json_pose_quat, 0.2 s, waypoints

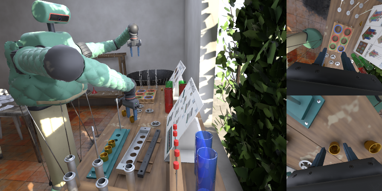R 574 -52 37, 0 0 -100, -86 51 0, 56. L 465 433 372, 0 0 -100, 99 17 0, 46. Camera 946 -962 510, -28 90 -32, 96 27 -7
{"right": {"position": [0.574, -0.052, 0.037], "rotation": [0.000, -0.496, 0.868, -0.002], "gripper": 0.056}, "left": {"position": [0.465, 0.433, 0.372], "rotation": [0.001, -0.643, -0.766, 0.002], "gripper": 0.046}}

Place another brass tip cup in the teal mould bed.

{"right": {"position": [0.575, -0.052, 0.038], "rotation": [-0.001, -0.497, 0.868, 0.000], "gripper": 0.022}, "left": {"position": [0.465, 0.433, 0.373], "rotation": [0.001, -0.641, -0.768, 0.003]}}
